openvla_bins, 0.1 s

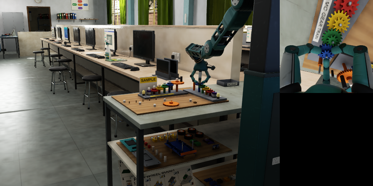R 398 -59 1886, -1 97 24, -96 6 -29, 31, tips 0 -24 135, 20 12 135, -21 12 135. Base. Camera 1241, 0 -97 -24

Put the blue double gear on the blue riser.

126 122 124 128 126 128 57 128 130 130 127 128 129 129 128 129 128 128 128
